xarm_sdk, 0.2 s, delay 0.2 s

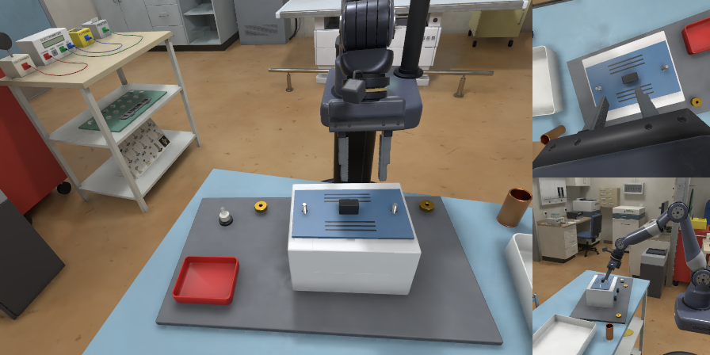R 591 14 993, 39 5 -92, 10 -99 -1, 50. Base. Camera 1026 -7 1345, -73 -25 -63, -23 97 -12
arm.set_servo_cartesian([591.2, 13.6, 993.1, -179.6, -22.9, 5.7])
arm.set_gripper_position(384)
base.move(0.0, 0.0, 0.0)

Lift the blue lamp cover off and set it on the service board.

arm.set_servo_cartesian([609.5, -8.7, 989.0, -180.0, -25.4, 6.6])
